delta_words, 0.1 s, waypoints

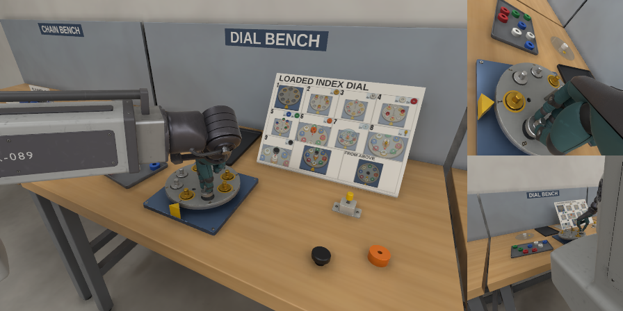R -77 415 577, 0 100 0, -29 0 96, 0, tips 14 40 121, 25 58 122, 6 50 122, -8 29 64, -17 31 56. Base. Camera 494, -1 50 87, 100 3 0

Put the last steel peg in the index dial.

R right 1 down 7 near 1 tipaway 0t504512495i496488496m500500500r500500499l501500501 B500500500
